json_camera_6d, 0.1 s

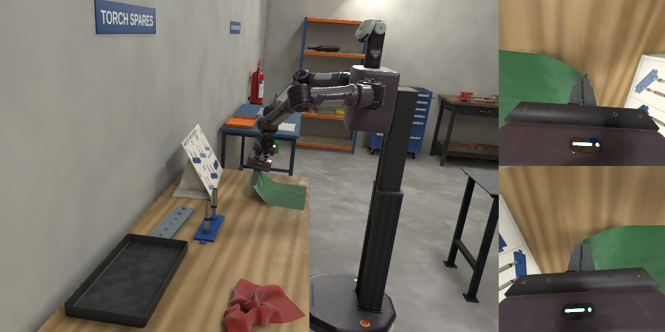R 56 -6 2169, -24 91 33, 96 27 -5, 2. L 22 76 1921, -24 91 33, -96 -27 5, 2. Base. Camera 775, 7 -95 -32
{"right": {"position": [0.056, -0.006, 2.169], "rotation": [0.132, -0.303, 0.944, 0.962, 0.269, -0.048], "gripper": 0.002}, "left": {"position": [0.022, 0.076, 1.921], "rotation": [-0.137, 0.305, -0.943, -0.961, -0.271, 0.052], "gripper": 0.002}, "base": [0.000, 0.000, 0.000]}

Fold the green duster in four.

{"right": {"position": [0.059, -0.006, 2.168], "rotation": [0.132, -0.303, 0.944, 0.961, 0.273, -0.047], "gripper": 0.000}, "left": {"position": [0.024, 0.076, 1.921], "rotation": [-0.137, 0.305, -0.943, -0.961, -0.272, 0.052], "gripper": 0.000}, "base": [0.000, 0.000, 0.000]}
